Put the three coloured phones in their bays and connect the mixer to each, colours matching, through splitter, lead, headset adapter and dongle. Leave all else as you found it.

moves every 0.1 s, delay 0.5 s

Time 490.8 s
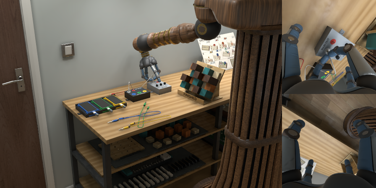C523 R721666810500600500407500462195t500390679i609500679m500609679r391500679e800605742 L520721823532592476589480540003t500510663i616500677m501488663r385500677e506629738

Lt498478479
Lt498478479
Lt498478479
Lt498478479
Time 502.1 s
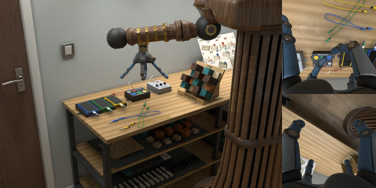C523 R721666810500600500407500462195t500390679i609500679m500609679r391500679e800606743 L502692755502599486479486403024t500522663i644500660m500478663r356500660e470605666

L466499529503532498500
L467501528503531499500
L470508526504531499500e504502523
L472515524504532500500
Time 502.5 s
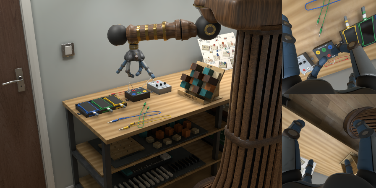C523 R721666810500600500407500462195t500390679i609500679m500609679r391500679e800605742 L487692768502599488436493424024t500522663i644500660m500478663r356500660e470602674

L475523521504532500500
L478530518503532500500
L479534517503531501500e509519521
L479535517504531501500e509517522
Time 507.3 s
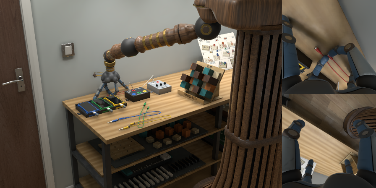C523 R721666810500600500407500462195t500390679i609500679m500609679r391500679e800606742 L446737797500600500432500574006t500511663i643500661m500486663r357500660e484628707

hold
Lt500496497i497500502m501507496
Lt500498498i499500500m501505497r502500502
Li501500499r501500500
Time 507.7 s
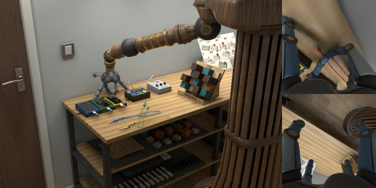C523 R721666810500600500407500462195t500390679i609500679m500609679r391500679e800606742 L446737797500600500432500574003t500510662i638500664m500488662r361500664e485628707

L501503499i502500498r500500499
hold
Li503500498r505500503
hold
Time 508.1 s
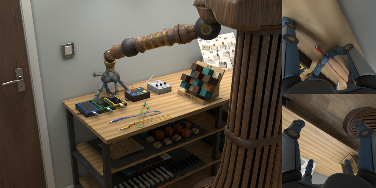C523 R721666810500600500407500462195t500390679i609500679m500609679r391500679e800606742 L446737797500600500432500574002t500510662i636500666m499488662r362500665e484628707

hold
hold
hold
hold
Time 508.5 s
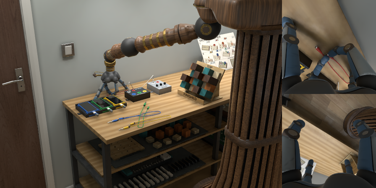C523 R721666810500600500407500462195t500390679i609500679m500609679r391500679e800606742 L446737797499600499432500574003t500510662i636500666m499488662r361500663e484628707

L500501499
L500499499
L501495499
L501489498r501500502
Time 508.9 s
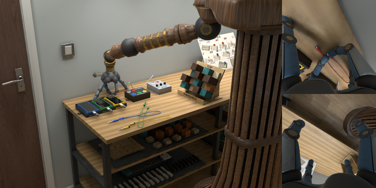C523 R721666810500600500407500462195t500390679i609500679m500609679r391500679e800606742 L446737797500600500432500574003t500510662i639500664m500488662r363500664e484628707

L500482498500500501500
L501476499
L503467500500499500500r498500498
L504461500500497500500r496500497e492479495
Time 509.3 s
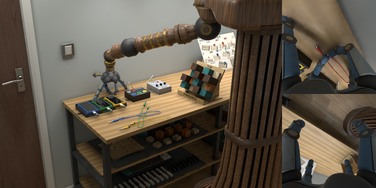C523 R721666810500600500407500462195t500390679i609500679m500609679r391500679e800606742 L446737797500600500432500574003t500510662i639500664m500488662r364500665e484628707

L507455501500495500500e491474496
L513454503500492500500e493476495
L521459505500486500500e495479498
L530465509501480500500e497483500
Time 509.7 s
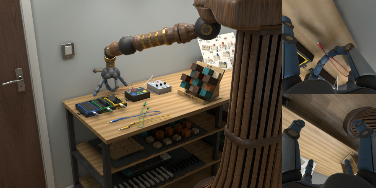C523 R721666810500600500407500462195t500390679i609500679m500609679r391500679e800605742 L447728797499600500432499574003t500510662i639500664m500488662r364500666e482624704

L537471511501474501500e499487503
L541476512501471501500e501489509
L541482510502469500500e501491507
L538488506502469500500
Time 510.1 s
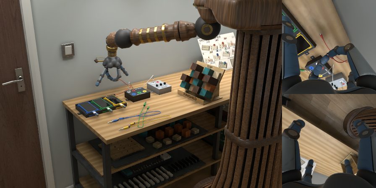C523 R721666810500600500407500462195t500390679i609500679m500609679r391500679e800605742 L451709798498600500425498566003t500510662i639500664m500488662r361500664e477613699

L534493502502469501500
L531497499503469501500
L530501497503469500500e501504501
L529502496503469500500
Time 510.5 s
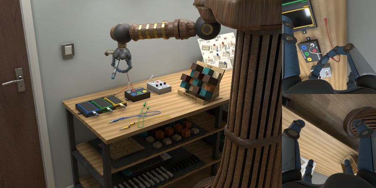C523 R721666810500600500407500462195t500390679i609500679m500609679r391500679e800605742 L468697803495600501405495530003t500510662i639500664m500488662r360500663e476606699

L529501496503469500500
L529501496504469500500
L529502494504469500500e502508502
L530504490503471500500
